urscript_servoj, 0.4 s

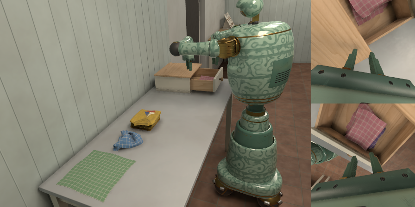R joints 100 23 -100 96 120 -93 19, 475 -64 982, 1 6 -100, 99 -16 0, 34. L joints 94 36 -93 93 121 -101 -13, 512 171 983, -1 -5 -100, -98 19 0, 33. Torso joints 344. Base. Camera -931 1241 1558, 80 -41 -43, -49 -86 -9
servoj([1.7395, 0.4074, -1.7439, 1.6810, 2.0961, -1.6217, 0.3360]) # right
rq_move(175) # right
servoj([1.6480, 0.6363, -1.6160, 1.6157, 2.1176, -1.7674, -0.2332]) # left
rq_move(178) # left
set_torso([0.344])
set_base([0.000, 0.000, 0.0000])

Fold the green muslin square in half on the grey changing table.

servoj([1.7397, 0.4039, -1.7445, 1.6778, 2.0969, -1.6228, 0.3370]) # right
servoj([1.6467, 0.6385, -1.6151, 1.6153, 2.1173, -1.7663, -0.2363]) # left
set_base([-0.010, 0.036, 0.0354])
